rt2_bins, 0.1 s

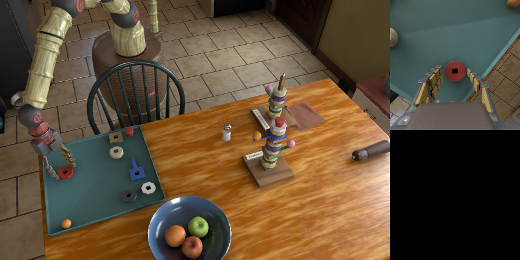R 433 -575 38, 16 6 -99, 33 -95 -1, 69. Base. Camera 1381 -679 1130, -53 43 -73, 63 78 1

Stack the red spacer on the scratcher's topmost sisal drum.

0 128 128 126 129 127 128 198 128 128 128
